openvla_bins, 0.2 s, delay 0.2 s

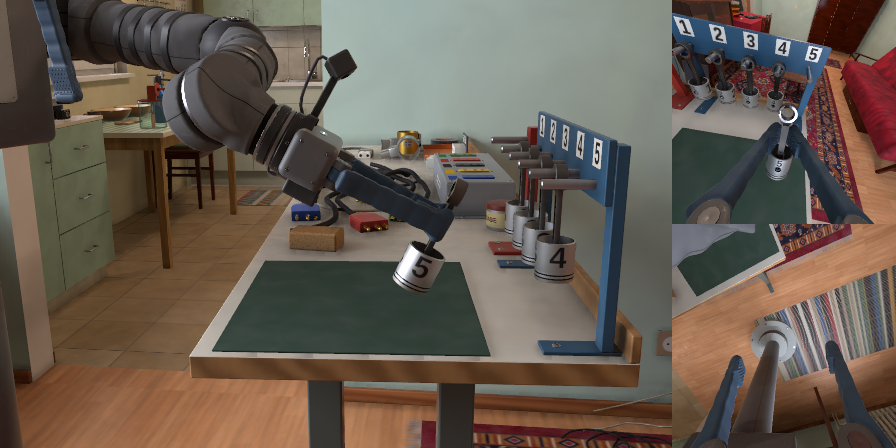R -324 -132 716, 2 97 24, -34 23 -91, 124. L 100 -4 701, 88 46 5, -6 23 -97, 10. Camera 1165, -2 -97 -24

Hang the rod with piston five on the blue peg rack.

128 128 128 128 128 128 255 144 128 120 125 148 106 0
